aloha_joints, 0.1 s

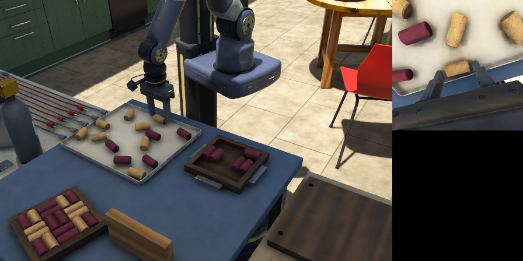R joints 85 41 104 1 35 -7, 95 -381 34, 1 0 -100, -98 -20 -1, 58. Torso joints 540. Base. Camera 1019 -954 692, -65 51 -56, 63 77 -3
[1.483, 0.713, 1.820, 0.012, 0.611, -0.124, 0.53, 0.540, 0.000, 0.000, 0.000]

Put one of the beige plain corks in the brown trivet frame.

[1.483, 0.714, 1.818, 0.012, 0.612, -0.125, 0.39, 0.540, 0.000, 0.000, 0.000]
